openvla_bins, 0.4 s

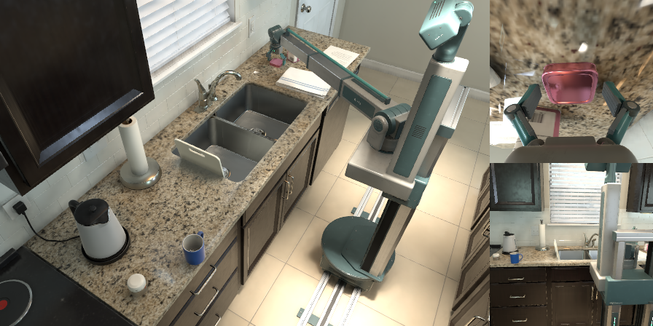R 207 -656 2466, 10 57 81, -85 -37 37, 96. Camera 1281, 1 -71 -70

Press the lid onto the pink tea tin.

128 128 128 128 128 128 149
